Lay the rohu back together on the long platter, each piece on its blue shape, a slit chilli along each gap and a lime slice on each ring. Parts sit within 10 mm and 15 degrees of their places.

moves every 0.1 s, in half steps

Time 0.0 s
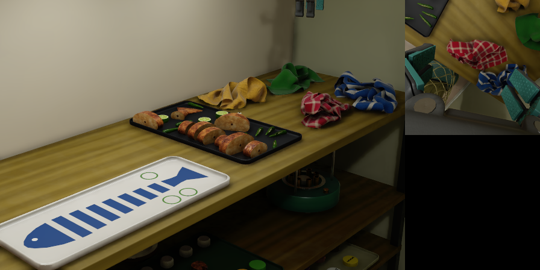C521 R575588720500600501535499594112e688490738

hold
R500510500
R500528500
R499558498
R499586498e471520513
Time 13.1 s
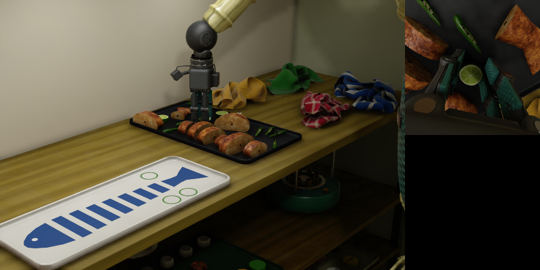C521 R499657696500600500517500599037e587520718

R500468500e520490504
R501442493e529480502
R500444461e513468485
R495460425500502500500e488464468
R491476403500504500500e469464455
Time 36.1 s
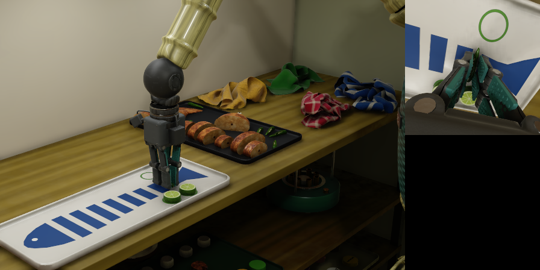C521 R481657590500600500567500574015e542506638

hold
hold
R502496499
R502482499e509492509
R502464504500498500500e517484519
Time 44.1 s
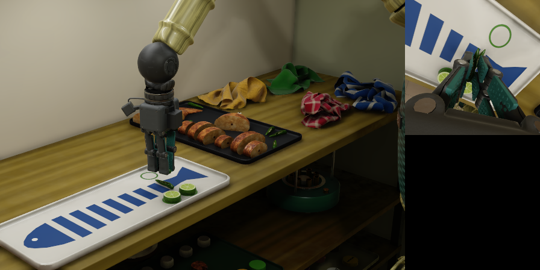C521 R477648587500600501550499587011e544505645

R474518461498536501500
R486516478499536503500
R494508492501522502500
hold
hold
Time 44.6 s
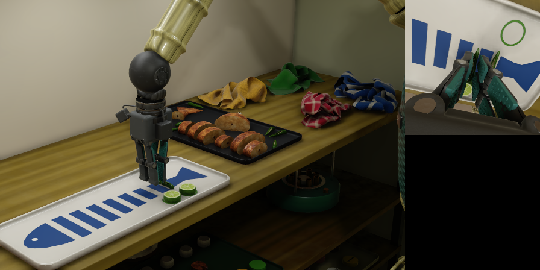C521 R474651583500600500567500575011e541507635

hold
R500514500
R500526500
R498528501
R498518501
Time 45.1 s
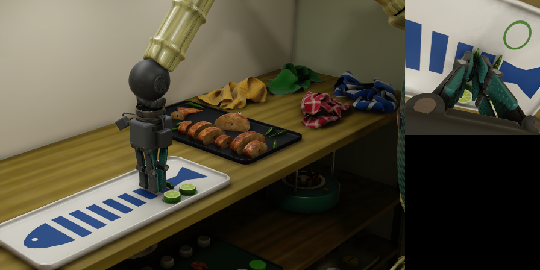C521 R474656583500600500566500575011e539509634

R502510499
R502506499500500500511
hold
hold
hold
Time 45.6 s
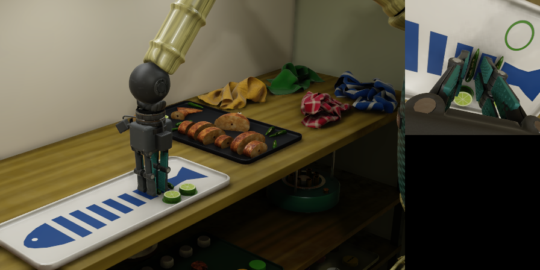C521 R474657583500600500566500575022e538510633

R500496500
R500480500e507492515
R503464503
R520460520500494500500
R539466542500488500500
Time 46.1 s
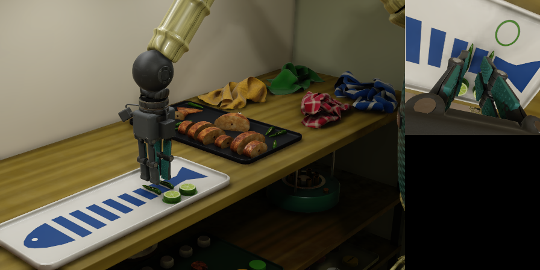C521 R477650586500600500564500577022e541506637

R554476561500478500500
R561482573500470500500e542474580
R566488578499466498500e545480590
R568492579499464498500e547482584
R568494579500462500500e548484582
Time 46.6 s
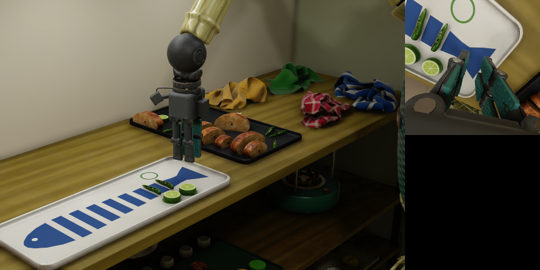C521 R494646607499600500538501592022e554498657

R568494577502462499500e550488583
R566496578502462499500
R566498578502464499500
R566496578500464500500e562498584
R568498577501464497500e564506588
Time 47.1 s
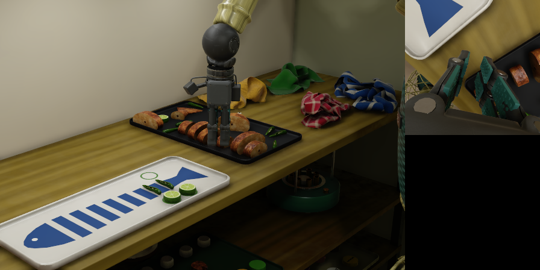C521 R513645628499600499503501600022e569496680

R567500580501462497500e568508583
R567500580502462499500e574508581
R566500578502464499500e577510579
R568502577502464499500e583514577
R566504578502464499500e588518574
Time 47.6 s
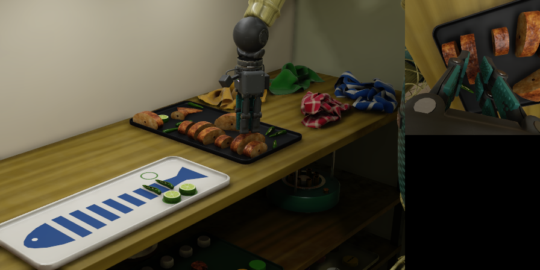C521 R529645648499600499472500596022e591499703

R567504580502462499500e594522572
R566506578502462499500e596524567
R564508574502464499500e595528560
R556508565502466499500e586528549
R543508553502468499500e567524536
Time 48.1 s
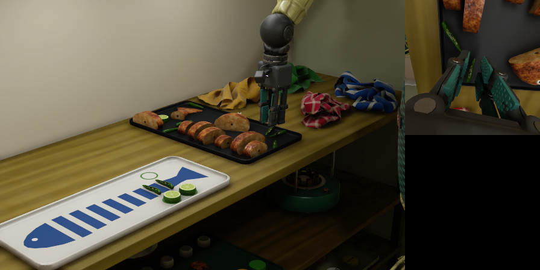C521 R548647670499600499438500578022e618507722

R530510537502474499500e543516522
R517510523504484498500e520510511
R507506510e503504503
Re497498499
R500498500
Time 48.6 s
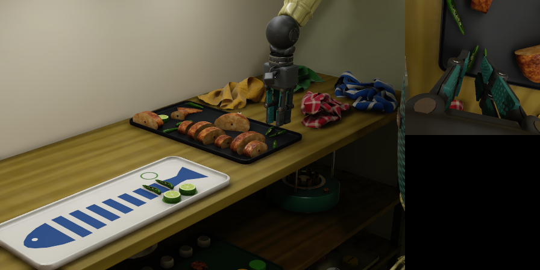C521 R551649674500600500430500571022e624510726

R500500500500500500500
R500500500
hold
R502500499
R503512497500504500500
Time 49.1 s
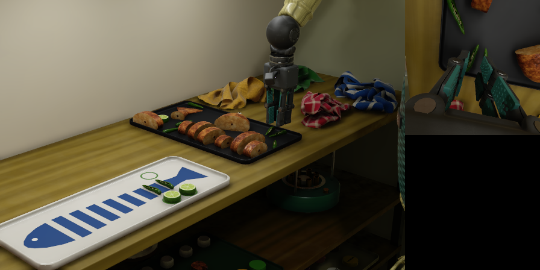C521 R552649674500600500430500571022e625510726

R506526495500508500500
R505532496
R501530497500502500500
R502522499
R502514499
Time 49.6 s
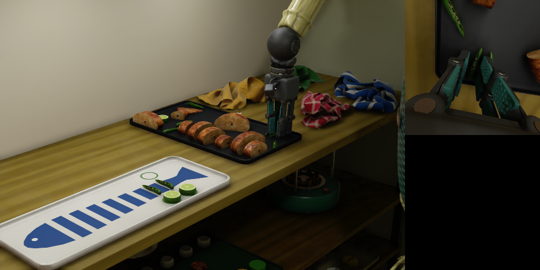C521 R553657673500600500433500574022e618512725

R501508497
R499504498e497506503
Re502506504
hold
hold
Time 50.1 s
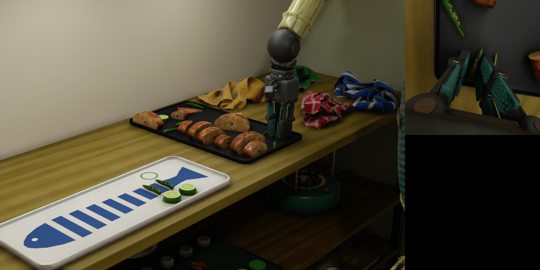C521 R553658673500600500433500574022e617513726

R500500500500500500487
hold
hold
hold
R499496498
R501480497
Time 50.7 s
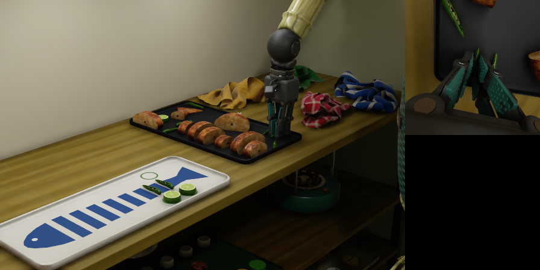C521 R553658673500600500433500574011e618513726

R498462495500502500500
R483454477500506500500e502478486
R462456455500510500500e471476476
R443466436502520499500e433470458
R432474423499530498500
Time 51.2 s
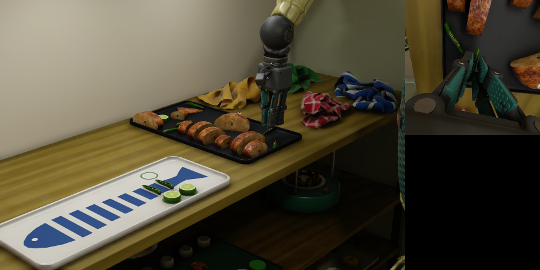C521 R545647665500600501440499580011e613506719

R427480415499534498500
R426486413500536500500e397470426
R427490415498536501500e405480426
R427492416498536501500e414482425
R427492415499538503500e416486421
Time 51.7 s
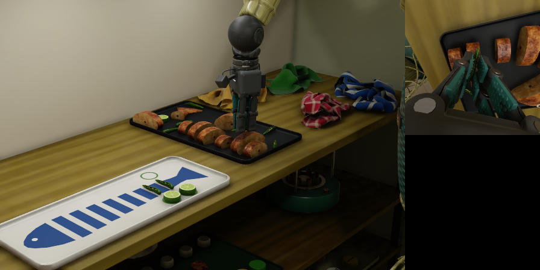C521 R525644642501600501469500595011e585498698

R426494413499538503500e420490420
R424496414498538501500e423494416
R424498414498536501500e429500416
R425500415498536501500e434504418
R425500415498538501500e435506415
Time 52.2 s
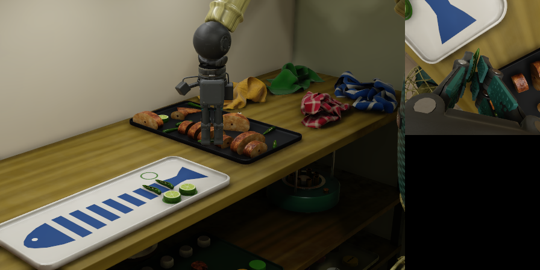C521 R505643618501600500504500600011e564497675

R425502415499538503500e440508415
R425504415501536502500e444514415
R425506415500536500500e446518415
R425508415498536501500e449522416
R426510417499536503500e452524417
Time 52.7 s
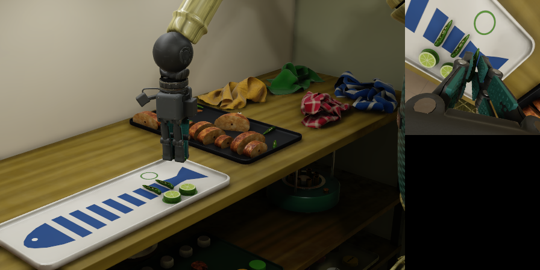C521 R484644594501600500538500593011e548502651

R428514418499536503500e454530418
R435518428501536502500e460530421
R448522442500534500500
R465522461499524503500
R479520479499514503500
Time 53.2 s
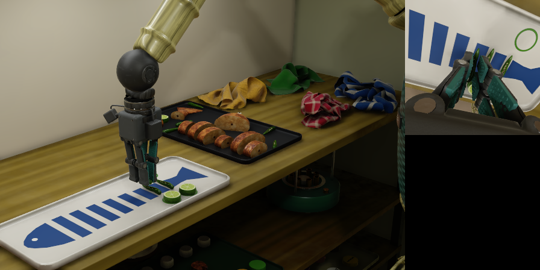C521 R469649576500600500564500577011e538510632

R492512493501508502500
hold
R498500501498500501500
hold
hold
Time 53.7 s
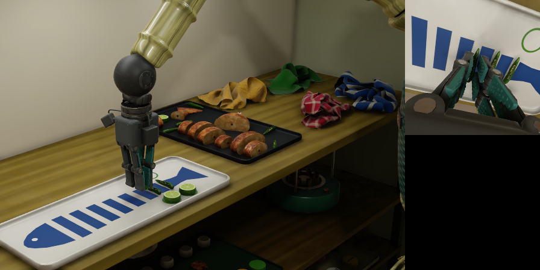C521 R467651575500600500567500575011e537511630

R500512500
R500524500
R500526500
R500520500
R500512500
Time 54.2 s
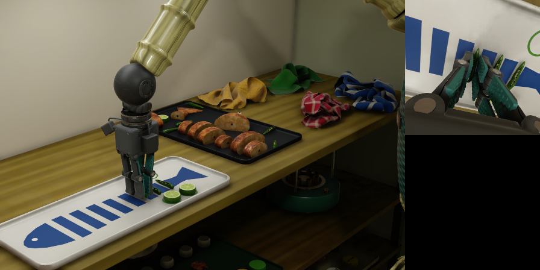C521 R467656575500600500566500575011e535513629

R500506500500498500511
hold
hold
hold
R502496499
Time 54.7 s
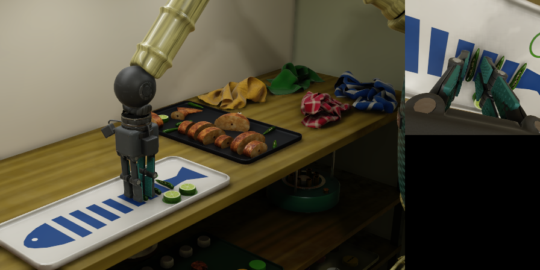C521 R467657575500600500566500575022e535514629

R500480500
R503464503500498500500e515480513
R519458522500486500500e522472534
R536464545500474500500e529468555
R548474564500466500500e533470573
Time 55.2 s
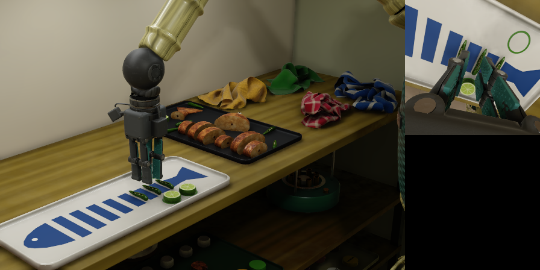C521 R473648582500600500555500583022e540508636

R558482575500462500500e537474582
R562486580500462500500e540476585
R562490580502462499500e542480584
R562492580502462499500e542486584
R559494579500462500500
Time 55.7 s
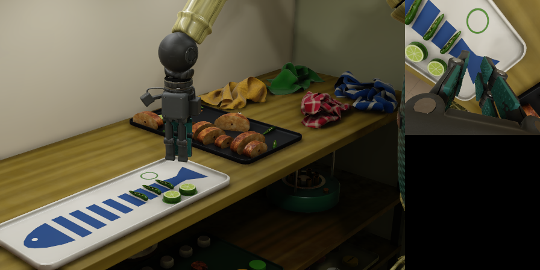C521 R489645604499600500521500598022e551502659

R560496580499462498500
R562496580501462497500e551496584
R559496579502462499500e555500583
R560498580502462499500e557502584
R562498580502462499500e561504582
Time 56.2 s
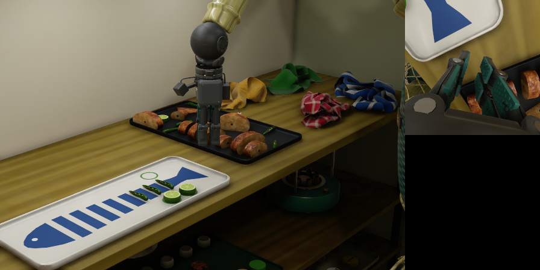C521 R506644626499600500485500599022e566500682

R562500580502462499500e566508582
R559500579500462500500
R560502580500462500500
R560502580502462499500e579518578
R562502580502462499500e583524577
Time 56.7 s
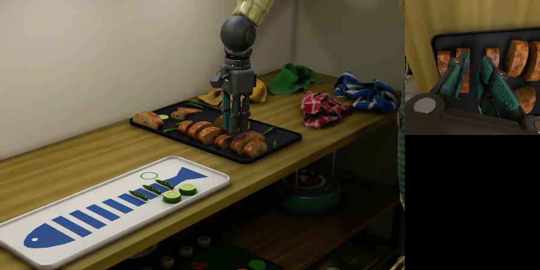C521 R523644648499600499450500586022e587504706

R562504580502462499500e587526573
R559504579502462499500e592530568
R559506579502462499500e595534565
R559508579502462499500e597536559
R551510569502464499500e588536548
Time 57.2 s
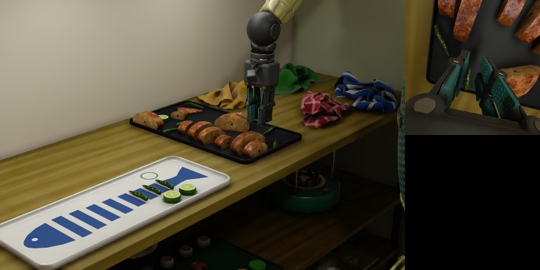C521 R540646670499600499422500563022e614513726

R543512557502464499500e574534539
R529510540502464499500e549526526
R519510527504468498500e526518515
R508506512504482498500
hold
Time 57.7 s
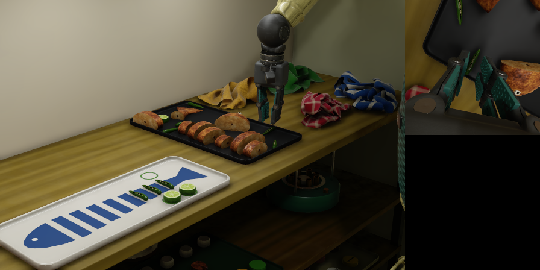C521 R546649678499600500409500541022e627521733

hold
hold
R499510503500514500500
R499520503500528500500
R498526501500528500500
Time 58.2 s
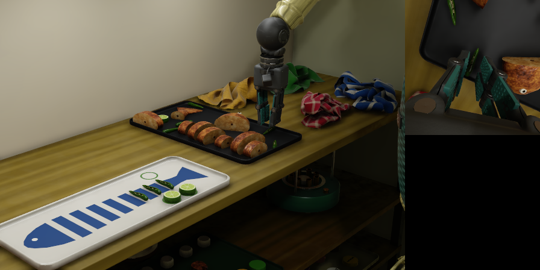C521 R546652679500600500415500552022e625520732

R500528500500522500500e478510501
R500526500500512500500e485514505
R500518500
R502510499
R501504497500500500500
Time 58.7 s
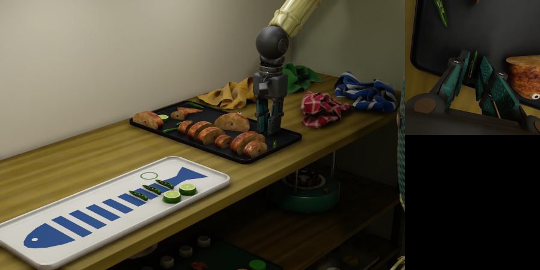C521 R546657679500600500419500559022e621522732

R499502498
R500502500
R500502500
hold
hold
R499498498500500500487
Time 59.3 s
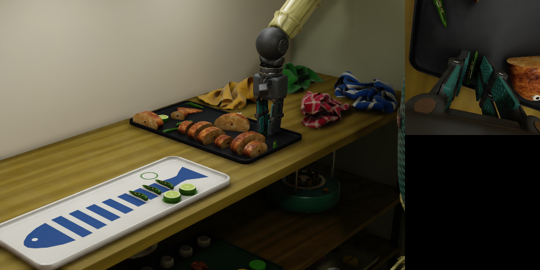C521 R546658679500600500419500559022e621522732

hold
hold
hold
R500496500
R502480499
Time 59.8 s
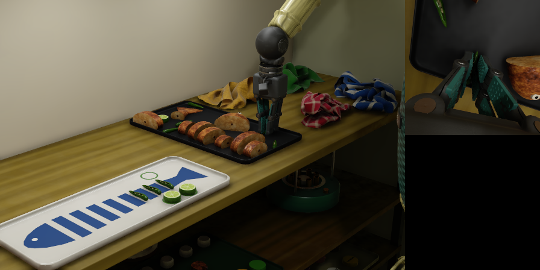C521 R546657679500600500419500559011e621522732

R498464495
R484456474500506500500e494478487
R466458454500512500500e463472475
R446466434500522500500e427462458
R438476420500530500500e405460444
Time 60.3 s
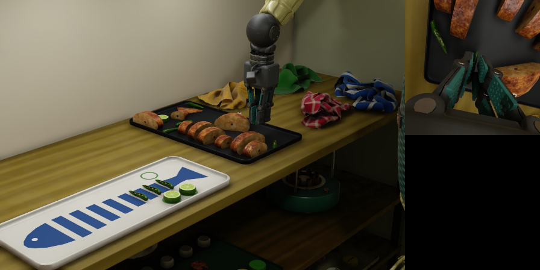C521 R537647667500600500427500568011e614514726

R435482413500536500500e396460435
R433486414500538500500e398466430
R433488414498538501500e405470424
R432490412498538501500e408474423
R431492410498538501500e411480419
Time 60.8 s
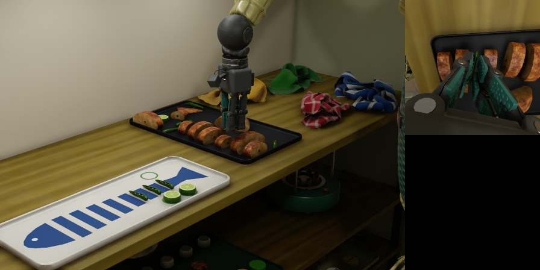C521 R518643643500600501456499590011e586505706

R432494412498538501500e417484419
R431496415498538501500e424488418
R431496415498538501500e427492416
R430498413500538500500e431496415
R430498413501538502500e435498413
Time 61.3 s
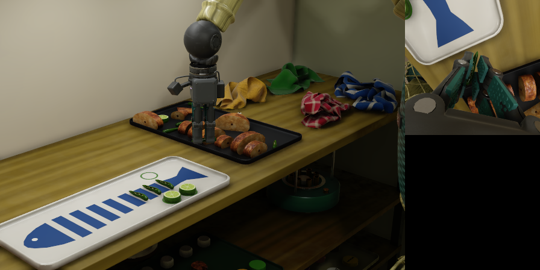C521 R499643619501600501490499599011e565501682

R432500412499538503500
R433500414498538501500
R431504415498538501500e445512413
R428504414499538503500e448516414
R430506413501538502500e452520412
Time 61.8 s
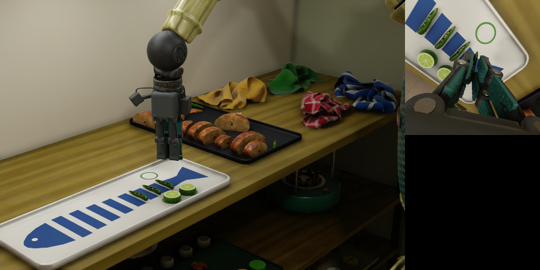C521 R480644595500600500526500597011e549504657

R433506414500540500500
R434510416498538501500
R433514418499538503500
R441518428501536502500e465532422
R451520439501534502500
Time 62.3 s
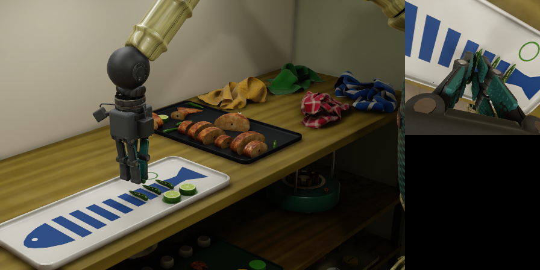C521 R463647573501600501558499581011e537512633

R467522460499526503500
R482520480498516501500
R493512494
hold
R500500500501500502500
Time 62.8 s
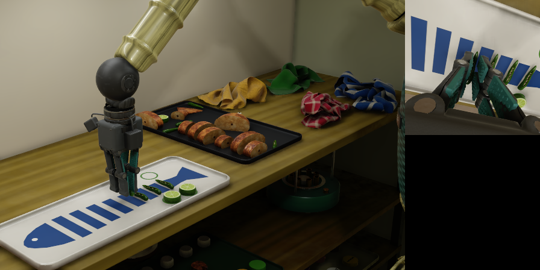C521 R460651569500600500566500575011e533516626

hold
hold
R500512500
R500526500
R500526500
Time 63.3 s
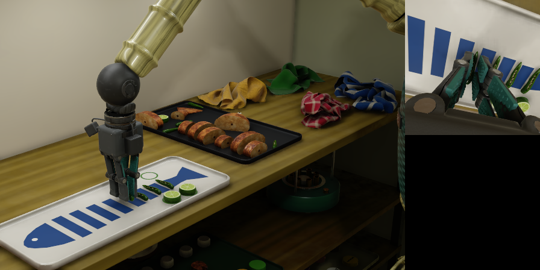C521 R460655568500600500566500575011e533517624

R500520500
R500510500
R500506500500500500511
R500502500
hold
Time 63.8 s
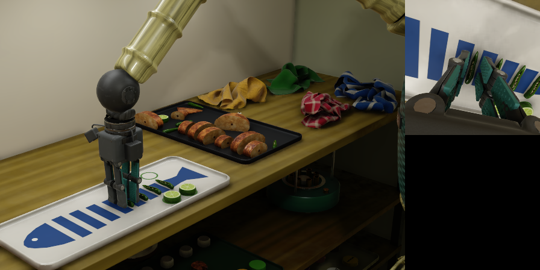C521 R460657569500600500566500575022e532519624

hold
R502496499
R500480500e505492511
R503462503
R522458521500504500500
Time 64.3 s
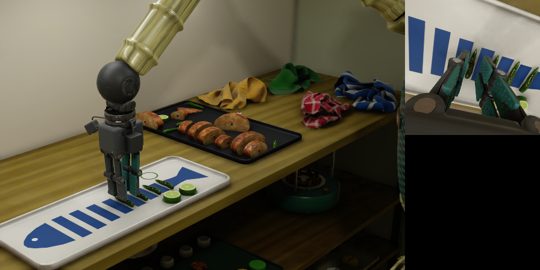C521 R460652569500600500567500575022e533517625

R544464539500508500500
R560474556500514500500
R571482569500520500500e546444543
R574486572500522500500
R576490576499522498500
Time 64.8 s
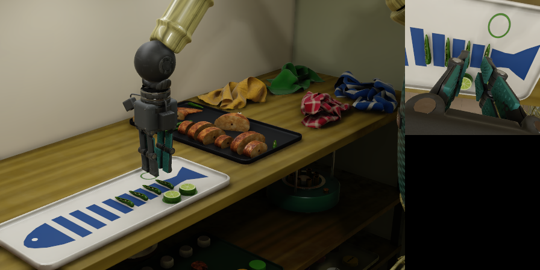C521 R478646587499600500578501563022e545501635

R577492573501524497500
R577494575501524497500e548454529
R577496573502524499500e547458531
R577496575502524499500e548462529
R575498574501524497500e546464523
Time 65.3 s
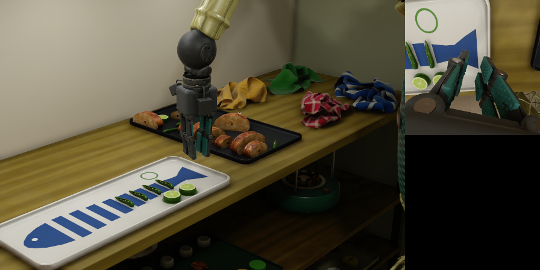C521 R500644607499600500590501543022e559489643

R574498572499524498500e546466523
R575500574500524500500e547468521
R577500575502524499500e545470522
R577500575501524497500
R574502572501524497500
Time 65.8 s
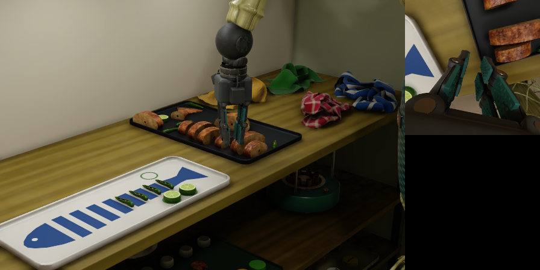C521 R521644628500600499598501521022e571480650

R575504574502524499500
R577506573502524499500
R577506573502524499500e537486523
R574510572502524499500
R564512563502524499500
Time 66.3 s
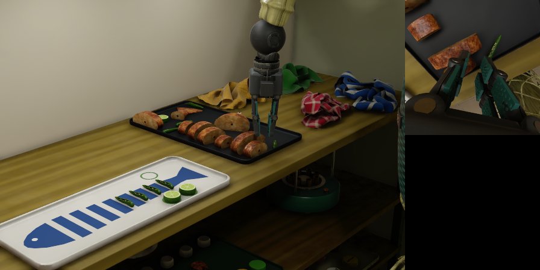C521 R541646648499600499600501498022e582475656

R552512551501522497500
R533510535501516497500
R520512524502510499500
R509508511
hold
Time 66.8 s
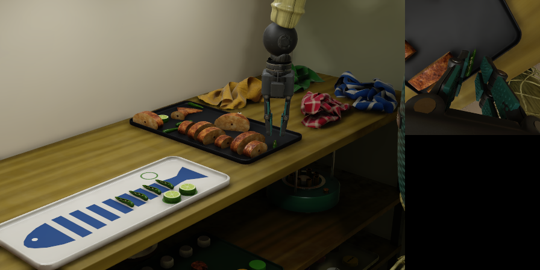C521 R548649655500600500599500487022e583476658

hold
hold
R497508512500486500493
R495518522500476500500
R497530519500482500500
